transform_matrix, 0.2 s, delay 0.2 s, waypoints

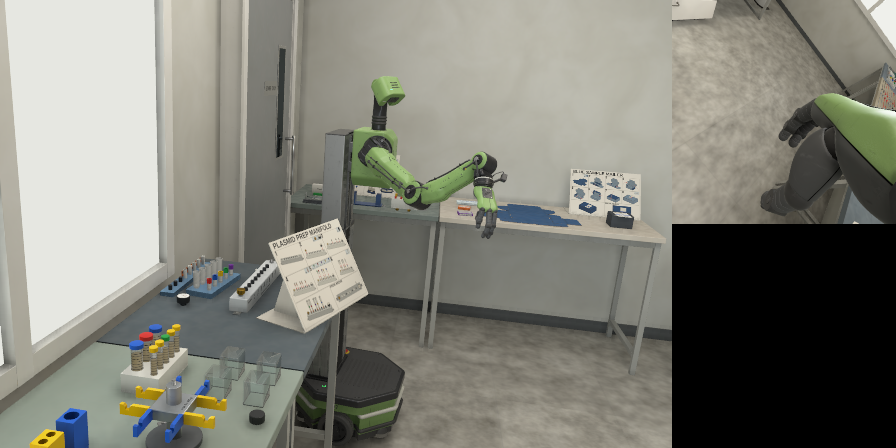R 536 -578 317, -16 6 -99, 36 -92 -12, 65, tips 15 7 124, 24 87 126, 7 87 125, -10 40 66. Base. Camera 556 -2540 803, -25 94 -25, 96 27 6
matrix: 0.919 0.362 -0.157 0.536 0.376 -0.925 0.064 -0.578 -0.122 -0.118 -0.986 0.317; gripper: 0.065; thumb: 0.015 0.007 0.124; index: 0.024 0.087 0.126; middle: 0.007 0.087 0.125; ring: -0.010 0.040 0.066
base: 0.000 0.000 0.000

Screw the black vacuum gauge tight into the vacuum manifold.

matrix: 0.921 0.359 -0.151 0.536 0.372 -0.925 0.072 -0.578 -0.114 -0.123 -0.986 0.316; gripper: 0.064; index: 0.024 0.087 0.125; middle: 0.007 0.087 0.126
base: 0.083 -0.009 -0.232
